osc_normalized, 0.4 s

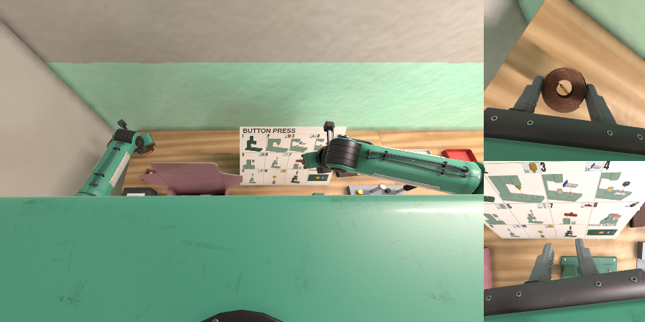R 425 -245 1050, 36 5 -93, 16 -99 1, 32. L 597 453 861, 38 12 -92, 41 -91 5, 62. Base. Camera 117 0 1696, 43 0 -90, 0 -100 0

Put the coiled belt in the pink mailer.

[0.000, 0.000, 0.000, 0.000, 0.000, 0.000, 0.41, -0.217, -0.042, 0.510, -0.175, -0.181, 0.339, -0.02, 0.000, 0.000, 0.000]
